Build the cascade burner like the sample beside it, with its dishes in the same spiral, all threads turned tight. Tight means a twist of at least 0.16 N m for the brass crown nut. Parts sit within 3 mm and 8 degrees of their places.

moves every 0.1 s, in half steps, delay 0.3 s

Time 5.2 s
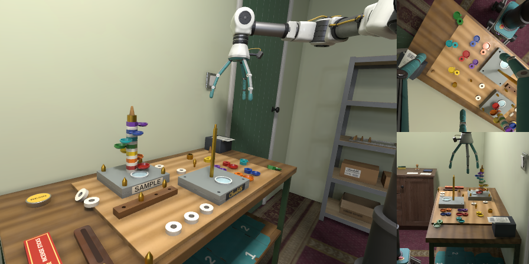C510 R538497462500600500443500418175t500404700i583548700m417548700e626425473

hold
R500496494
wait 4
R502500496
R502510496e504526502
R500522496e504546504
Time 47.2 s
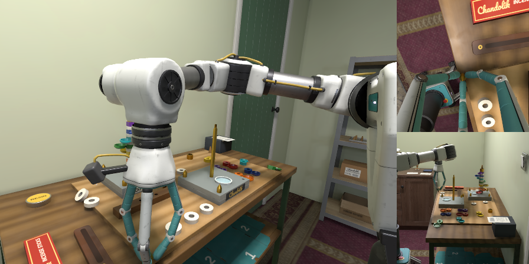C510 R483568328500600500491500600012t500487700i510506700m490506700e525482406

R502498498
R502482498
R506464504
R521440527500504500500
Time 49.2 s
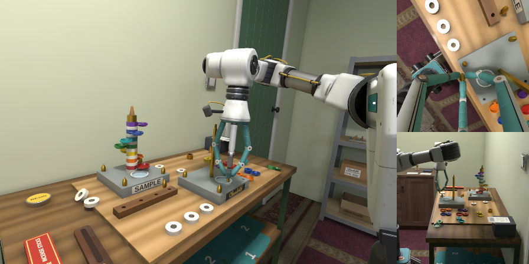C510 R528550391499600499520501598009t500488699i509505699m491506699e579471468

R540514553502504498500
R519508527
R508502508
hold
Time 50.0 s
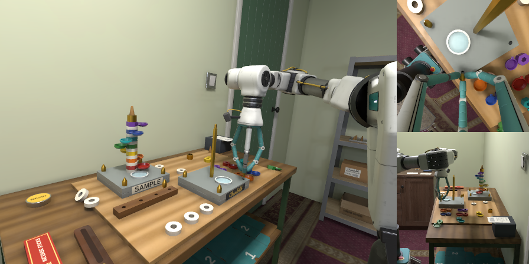C510 R542555411500600500525500597009t500488699i509505699m491505699e601476476

hold
R498498496
hold
R500498496
hold
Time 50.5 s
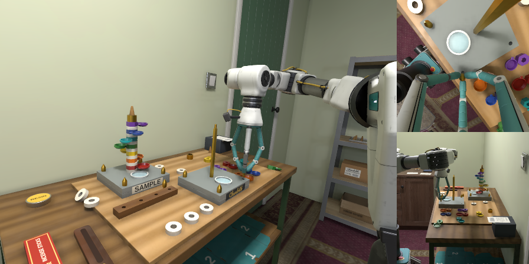C510 R542555410500600500525500597009t500488699i509505699m491505699e601476476

hold
R500500498
R500506498
R502510500
R502512500
R502512498i491493496m509493496
R500512498
R500510496
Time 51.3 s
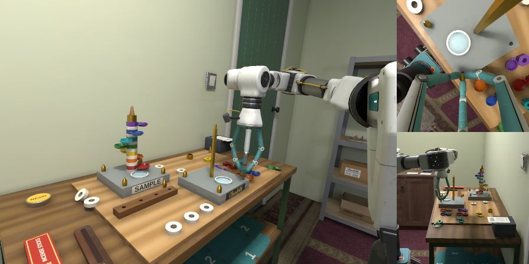C510 R542556411500600500525500597009t500488699i509505699m491505699e601477476

R500510498
R500510496
R500512498
R500512498
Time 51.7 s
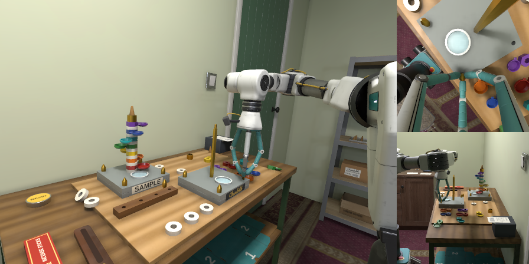C510 R542559411500600500525500597009t500488699i509505699m491505699e600478477

R500508498
hold
R500500496
hold
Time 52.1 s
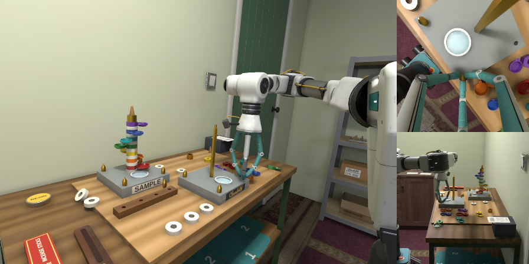C510 R542561411500600500525500597009t500488699i509505699m491505699e600479477

hold
Rt500504499i495497498m505497498
Rt500499500i500500501m500500501
Ri501500500m499500500
Rt500498500i501501500m498501500
Rt500498500i502501499m498501499
Rt500497500i502501500m498501500
Rt500497500i505503500m496502500
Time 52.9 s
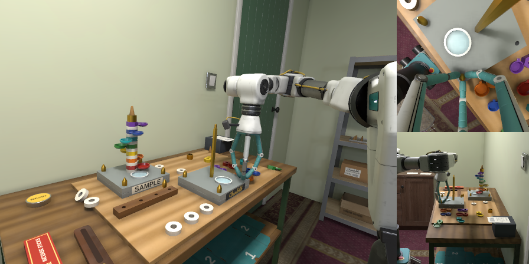C510 R542561411500600500525500597014t500485699i511506700m489506699e600479477

Rm496502500
Rm497502500
Rt500499500
R500490498
R502474498
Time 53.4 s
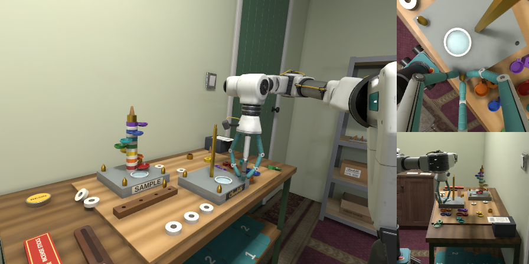C510 R542561411500600500525500597023t500482699i515509700m485509699e600479477

R496448488e504476498
R489424470e486458492
R470418441e443448476
R445432412e401446461
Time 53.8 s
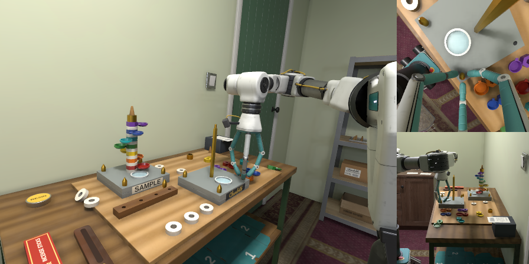C510 R542557410500600500525500597023t500482699i516509700m484509699e600477476

R415460405e378462452
R387488418e374482446
R370510448e388506448
R361524477e409518457
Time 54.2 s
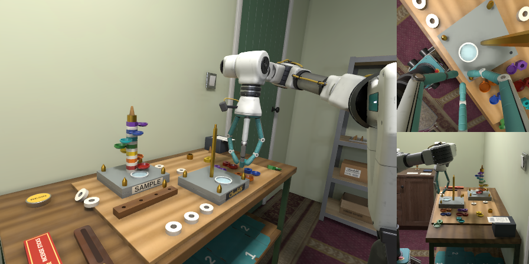C510 R534545398500600500525500597023t500482699i516509700m484509699e585468470

R358534501e425528463
R357538517e433536466
R359540521e435540464
R363540521e435538458
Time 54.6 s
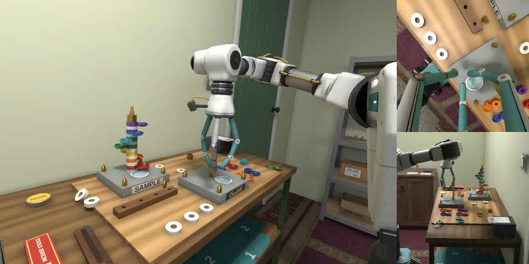C510 R510548392501600500525500597023t500482699i516509700m484509699e565469460

R383534516500502502500e445530460
R414526511
R448514506
R476506501
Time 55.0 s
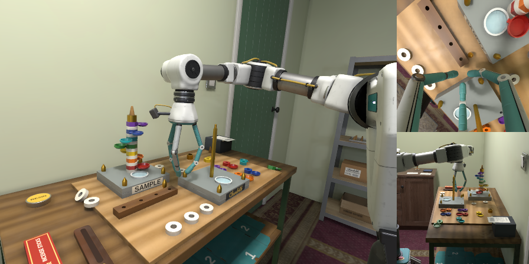C510 R486556395501600500526500597024t500482699i516509700m484509699e553475452

hold
hold
hold
R500506500500498502500
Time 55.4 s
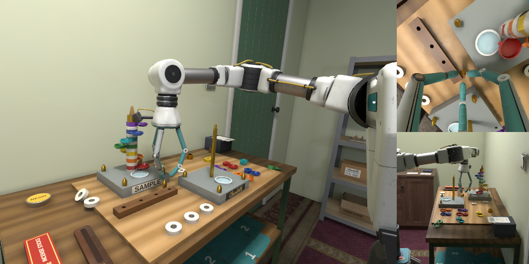C510 R479558396501600500526500596024t500482699i516509700m484509699e550477449

R500514500
R502524500
R502528500
R500526498
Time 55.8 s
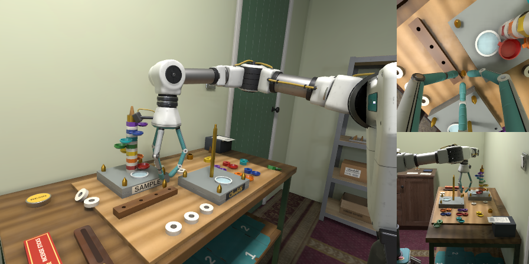C510 R479559396500600500525501597024t500482699i516509700m484509699e550478449

R500524498
hold
hold
hold
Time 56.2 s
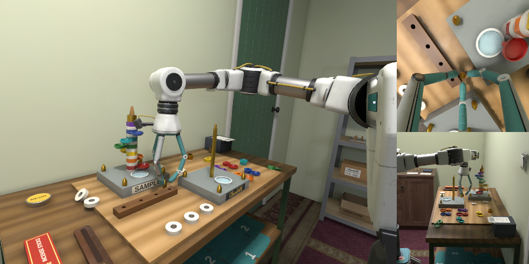C510 R479564396500600499525501597024t500482699i516509700m484509699e550480450

hold
Rt500504500i495498500m504498500
hold
Rt500504500i495497500m504498500
Rt500504500i495497500m504498500
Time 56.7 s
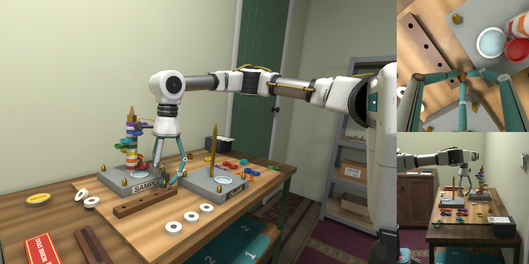C510 R479565397500600499525501597022t500482699i515509700m485509699e550481450

Rt500504500i496497500m504498500
Rt500504500i495497500m504498500
Rt500502499i495497498m504498498
Rt500506497i490494495m509495496
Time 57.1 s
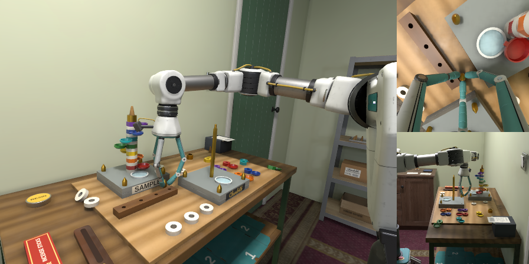C510 R479564397500600499525501597011t500487700i510506700m489506700e550481450

R502490498t500508496i489494494m511494495
R502474500502502500500t500508497i490494495m510494496
R514448514502508500500t500507498
R533426541502518500500
R558424570500528500500
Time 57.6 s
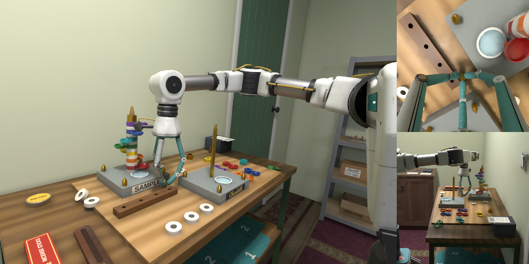C510 R479564397500600499525501597009t500488698i508505699m490506699e550480450

R581438593500538500500
R599466603500544500500e612482574
R609490604500546498500e624488572
R613508596500544498500e626504566
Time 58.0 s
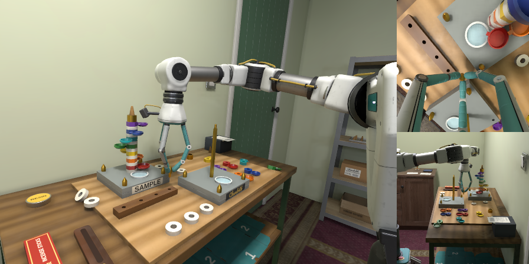C510 R485552405499600500537500593009t500488699i508505699m490506699e561474458

R611522586500540498500e624516558
R598526571500532498500e610520546
R574522553500522498500
R545514530
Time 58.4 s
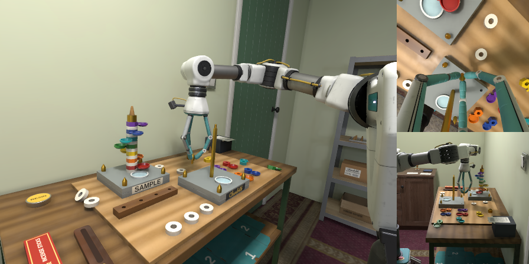C510 R504551424499600500561500579009t500488699i508505699m490506699e584473471

R522506511502504498500
hold
hold
hold
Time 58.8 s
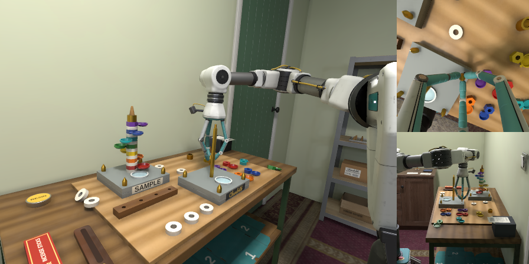C510 R516555433499600500570500571009t500488699i508505699m490506699e595475475

hold
R500500498
R500506498
R498510498
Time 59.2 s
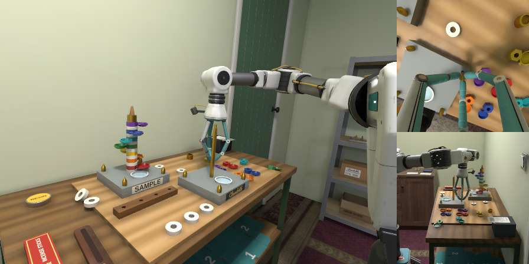C510 R517555434500600501571499571009t500488699i508505699m490506699e595475475

R500512498
R500512498
R500512498
R500510498
R500510498
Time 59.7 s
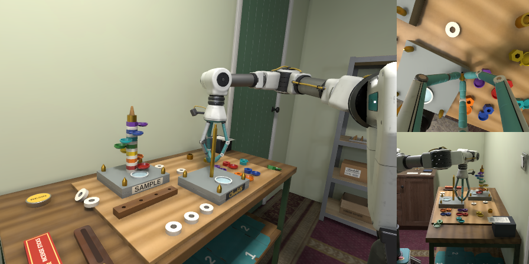C510 R516557434500600501570499571009t500488699i508505699m490506699e594476475

R502510496
R502512496
R500510498i490495496m510494496
R500508498
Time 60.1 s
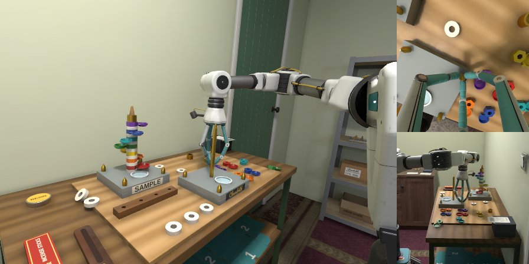C510 R516559434500600501570499571009t500488699i508505699m490506699e594477475

hold
hold
Rt500506498i491495497m509494496
Rt500503500i496498499m504497499
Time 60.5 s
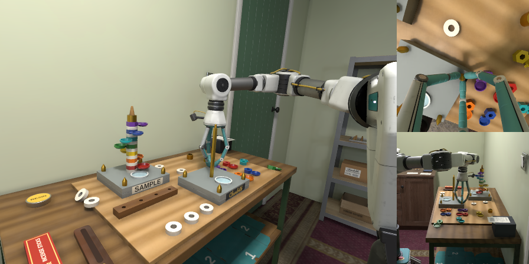C510 R516561434500600501571499571009t500488699i508505699m490506699e594478475

Rt500499500i501500500m499500500
Ri501501500m499501500
Rt500498500i501501500m498501500
Rt500498500i502501500m498501500
Rt500496500i503502500m497502500
Rt500490500i510506500m492505500
Rt500486500i514508500m488507500
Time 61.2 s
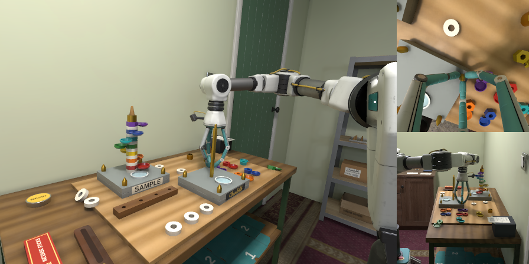C510 R516561434500600501571499571014t500486699i510506700m488507699e594478475

hold
hold
hold
Rm499501500
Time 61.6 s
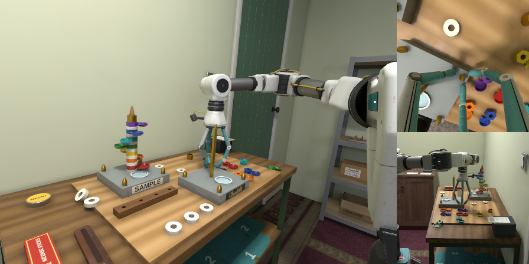C510 R516561434500600501571499571042t500472699i523514700m477513699e594478475

R500488498
R500474498
R492454500498500498500
R480442503494500496500
R450458510488500488500
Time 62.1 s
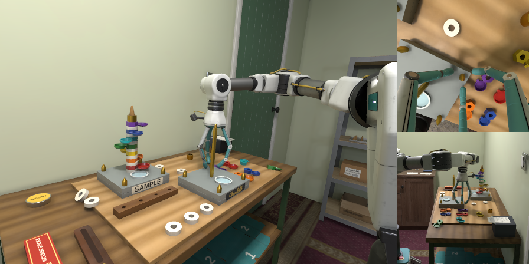C510 R516559434500600501570499571046t500470699i525515700m475515699e594477475

R417490519481500479500e415514475
R397528522475500473500e387536464
R393554524471502473500e376552454
R415558519477502479500
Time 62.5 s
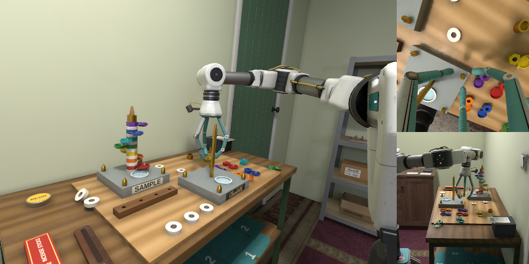C510 R509552435507600494570499571046t500470699i525515700m475515699e587476473

R442546512486500488500
R470526505494500496500
hold
R498500500
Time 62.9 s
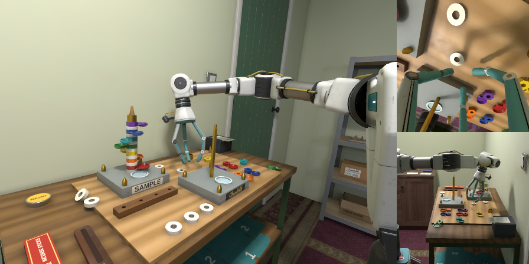C510 R494561438521595479571500571046t500470699i525515700m475515699e568485464

hold
hold
Rt500493500i496497500m504497500
Rt500491501i497498501
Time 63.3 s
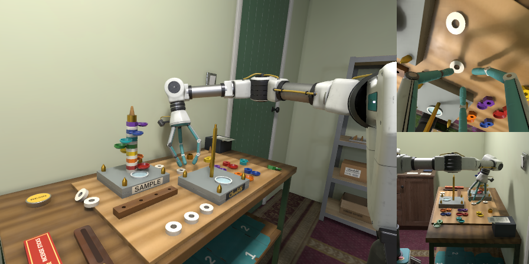C510 R493563438521595478571500571046t500470699i525515700m475515699e566486464

Rt500491501i497498501
Rt500491501i496498500
Rt500492501i495497500
Rt500493500i495497499
Rt500494500i495497500
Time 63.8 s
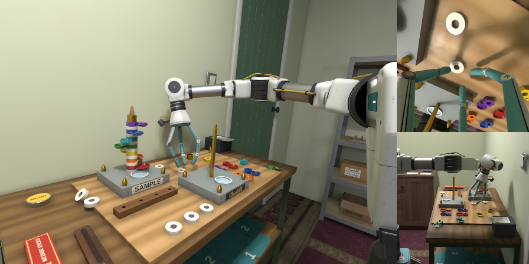C510 R493563438521595479571500571047t500461700i522513700m479512699e566486464

Rt500495499i495497499
Rt500494499i495498499
Ri495497499
Rt500497500i496498500
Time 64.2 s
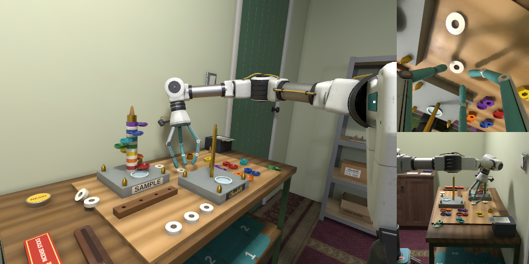C510 R493563439521595479571500571048t500452700i516509700m479512699e566486464

Ri496497500
Ri496497499
R500500498i495497499
R502506498i495497499
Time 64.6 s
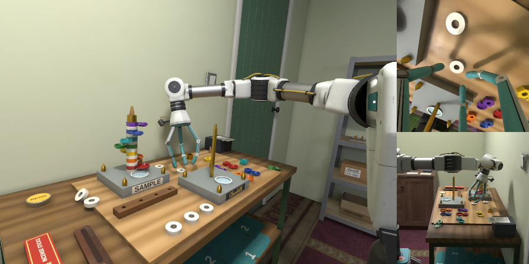C510 R493563438521595479571500571047t500447700i510506699m479512699e566486464

R502514500i496498499
R502520500
R502524498
R502524498i499500500
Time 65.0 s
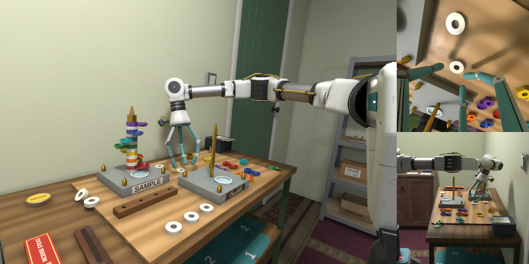C510 R493563439521595479571500571043t500446700i505502698m479512699e566486464

R502520498
R500512498
hold
hold
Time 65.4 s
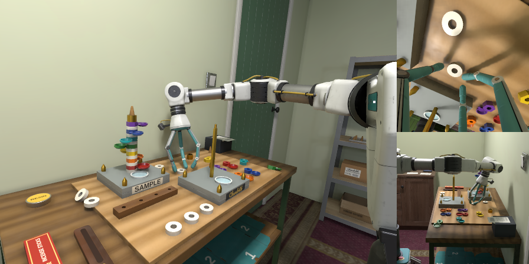C510 R493568439521595479571500571042t500446700i503502698m479512699e566488464

hold
Rt500509499
hold
Rt500507500
hold
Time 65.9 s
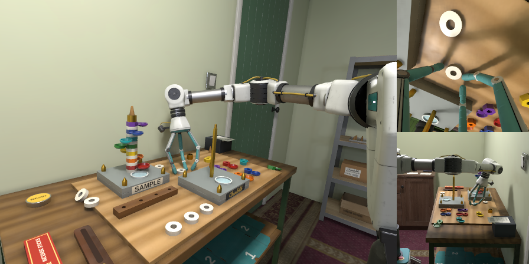C510 R493569439521595479571500571041t500447700i503502698m479512699e566489464

hold
Rt500501500
hold
hold
